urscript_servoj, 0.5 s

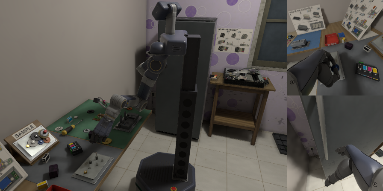R joints 36 50 71 85 -36 -55 31, 181 -765 136, 40 -36 -85, -67 -75 0, 96, tips 15 -12 123, 21 106 124, 4 106 125, -13 107 122, -28 104 102. L joints 0 24 71 106 -11 -70 21, 347 570 102, 44 -1 -90, 0 -100 1, 2, tips 18 -34 106, 19 -58 108, 6 -44 67, -10 -41 60, -21 -40 54. Torso joints 633. Base. Camera -71 1358 733, 18 -90 -40, -98 -20 1
servoj([0.6290, 0.8707, 1.2370, 1.4795, -0.6201, -0.9561, 0.5362]) # right
rq_move(0) # right
set_thumb([0.015, -0.012, 0.123]) # right
set_index([0.021, 0.106, 0.124]) # right
set_middle([0.004, 0.106, 0.125]) # right
set_ring([-0.013, 0.107, 0.122]) # right
set_little([-0.028, 0.104, 0.102]) # right
servoj([-0.0072, 0.4160, 1.2377, 1.8422, -0.1865, -1.2258, 0.3658]) # left
rq_move(250) # left
set_thumb([0.018, -0.034, 0.106]) # left
set_index([0.019, -0.058, 0.108]) # left
set_middle([0.006, -0.044, 0.067]) # left
set_ring([-0.010, -0.041, 0.060]) # left
set_little([-0.021, -0.040, 0.054]) # left
set_torso([0.633])
set_base([0.000, 0.000, 0.0000])

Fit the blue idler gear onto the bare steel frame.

servoj([0.6300, 0.8711, 1.2369, 1.4787, -0.6202, -0.9559, 0.5362]) # right
servoj([0.3018, 0.5410, 1.1757, 1.5909, -0.1867, -1.0884, 0.2185]) # left
rq_move(254) # left
set_thumb([0.019, -0.037, 0.105]) # left
set_index([0.019, -0.056, 0.107]) # left
set_middle([0.006, -0.045, 0.066]) # left
set_ring([-0.010, -0.041, 0.059]) # left
set_base([0.000, 0.000, -0.0006])
